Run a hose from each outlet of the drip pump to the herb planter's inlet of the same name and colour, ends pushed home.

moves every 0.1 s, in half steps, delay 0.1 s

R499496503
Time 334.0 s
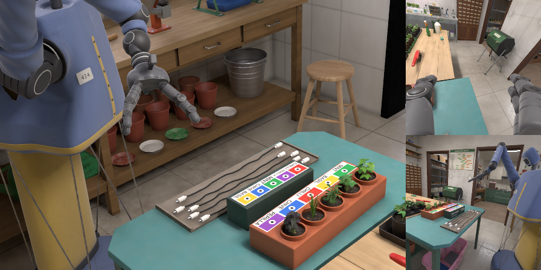C529 R458674583524549417407489466152t500408677i515590678m485590678e381551612

hold
hold
R499498504
hold
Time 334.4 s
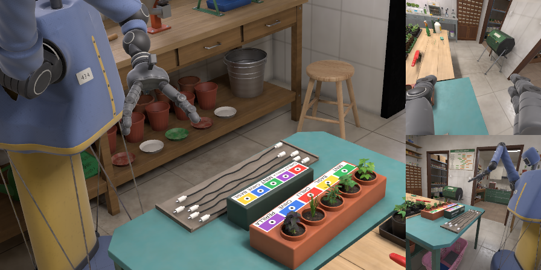C529 R458674583524550417407489466152t500408677i515590678m485590678e381551612

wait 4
Rt500501500i500499500m500499500
R499494503t500509500i500491500m500491500
R499492503t500512500i500488500m500488500
R498492505t500511500i500489500m500489500
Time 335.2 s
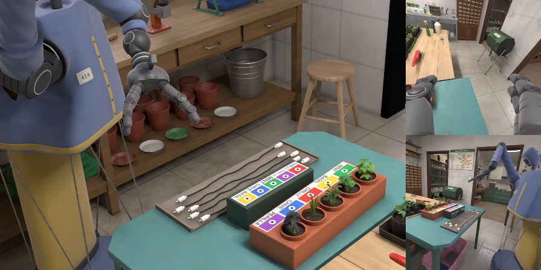C529 R458673583524550417407489466143t500416677i515582679m485582679e381551612

Rt500509499i500490499m500490499
Rt500507499i500489499m500489499
Rt500506500i500489500m500489500
Rt500506500i500488500m500488500
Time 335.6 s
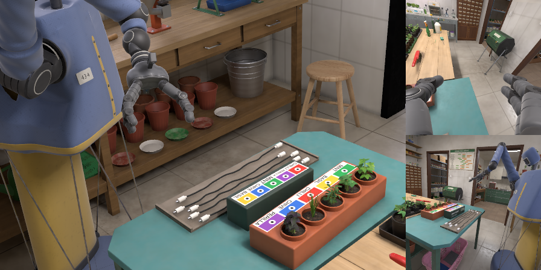C529 R458673583524550417407489466122t500425676i515570678m485570678e380551612

Rt500507500i500488500m500488500
Rt500508500i500488500m500488500
R498494505t500508500i500488500m500488500
Rt500509500i500488499m500488499
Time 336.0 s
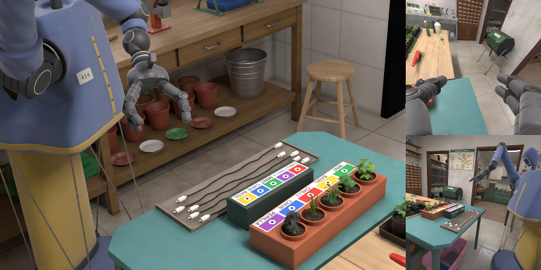C529 R458673583524550417407489466098t500434677i515555678m485555678e380551612

Rt500509500i500488495m500488495
Rt500509500i500488489m500488489
Rt500509500i500486483m500486483
Rt500509500i500489487m500489487
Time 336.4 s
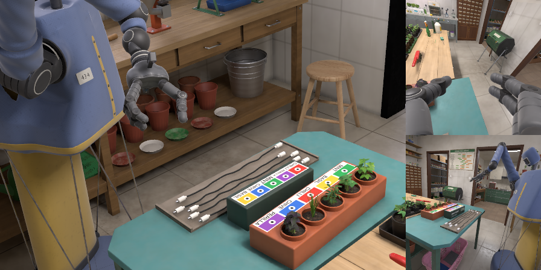C529 R458672584524550417407489466074t500444677i515541671m485541671e380551612

R499496504t500512493i500490492m500490492
R499490504t500512489i500490498m500490498e501494497
R499478504t500512484i500489499m500489499e501484496
R499466503t500512487i500495500m500495500e502474493
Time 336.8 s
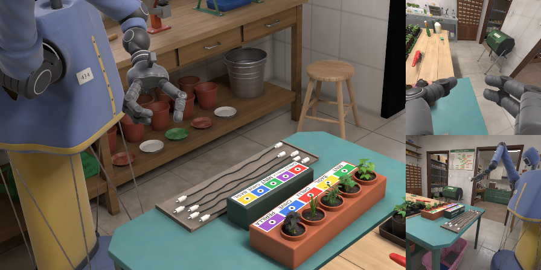C529 R458671584524549417407489466046t500459669i515527660m485527660e380549613

R497458503t500510492i500495500m500495500e499466492
R497450503t500508497e495460491
R499444504t500506500i500498500m500498500e490458491
R499446504t500505500e493460492
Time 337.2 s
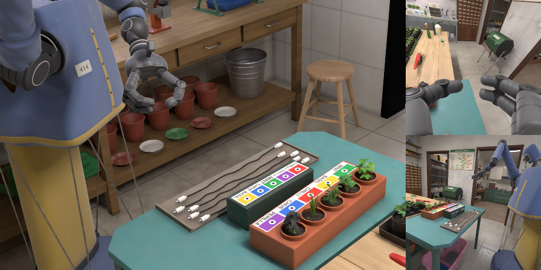C529 R458662584524550417407489466029t500470658i515521660m485521660e379540613

R499452503t500503500e497462492
R499454503t500504499i500497499m500497499e500462494
R499454503t500508496i500493497m500493497e500462494
R499458504t500503500i500500501m500500501e504464492
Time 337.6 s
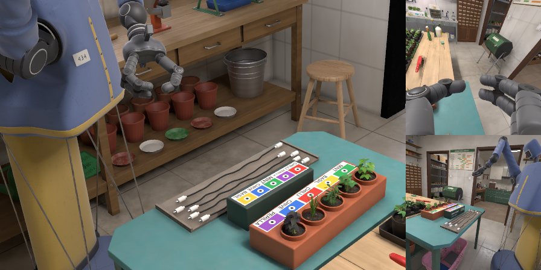C529 R458651584524550417407489466020t500477657i515519659m485519659e378530613

R499458504t500504499i500498499m500498499e504464492
R499456504t500498502i500504501m500504501e502462493
R497454503e499462492
R497456503i500503501m500503501e501462491
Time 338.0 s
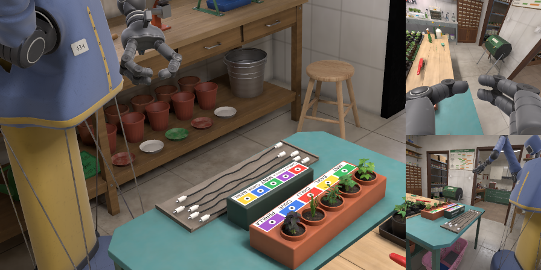C529 R458643584524550417407489466018t500479658i515519659m485519659e378521613

R499456503e502462493
R499456504e502462493
R499454504e499462492
R499454504e499462492
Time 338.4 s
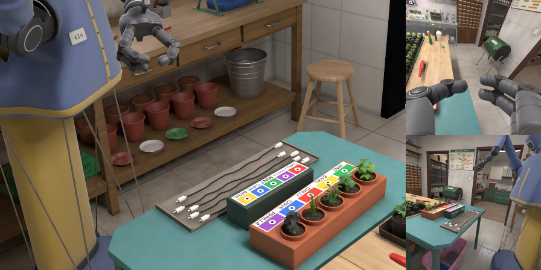C529 R458634584524550417407489466021t500477658i515521660m485521660e379512613

R499458503e501464491
R497464503e507466491
R498474505e512474492
Re508488493
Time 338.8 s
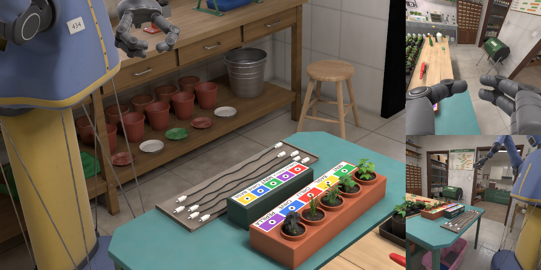C529 R458625584524550417407489466021t500477658i515521660m485521660e380504613

hold
R499496503
hold
hold
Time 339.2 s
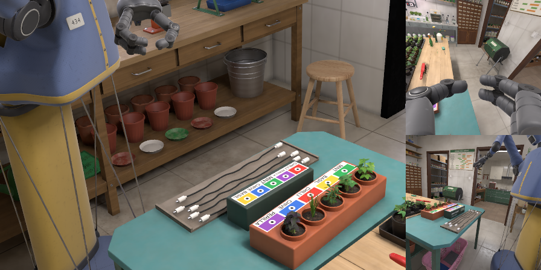C529 R458625583524550417407489466021t500477658i515521660m485521660e380503613

hold
B500503499
B501510498
B502520497
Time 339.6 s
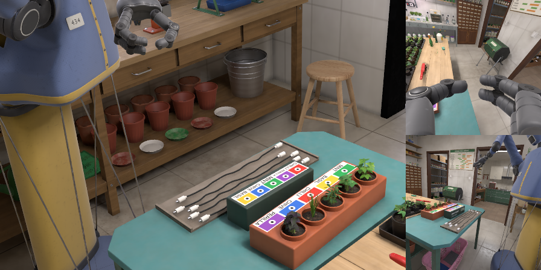C529 R458625584524550417407489466021t500477658i515521660m485521660e381503614

B502528496
B503536494
B504544493
B505551492
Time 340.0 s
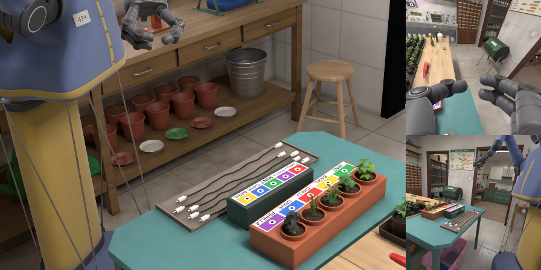C529 R464625597523549416406489468021t500477658i515521660m485521660e387503628

B505556491
B506561490
B506565489
B506568489
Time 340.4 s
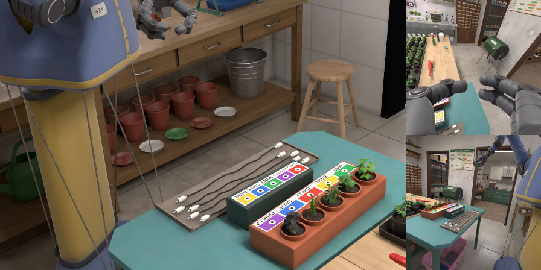C529 R471625613521550416405489470021t500477658i515521660m485521660e396503649

B506569489
B507570489
B507570489
B506567489
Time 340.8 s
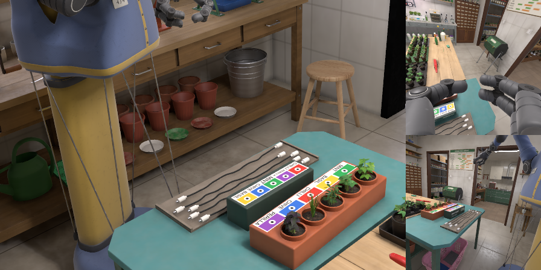C529 R482625636518550415404489473021t500477658i515521660m485521660e408503674

B506564489
B506560490
B505555491
B504549493
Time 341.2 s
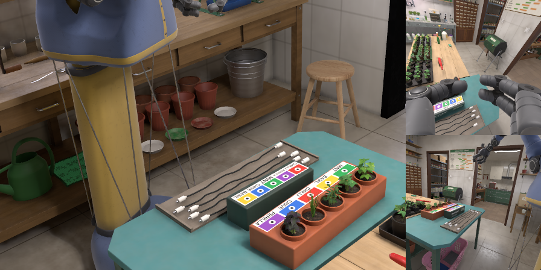C529 R493625655515550414403489476021t500477658i515521660m485521660e419503695

B503542494
B503534494
B503526495
B502517497
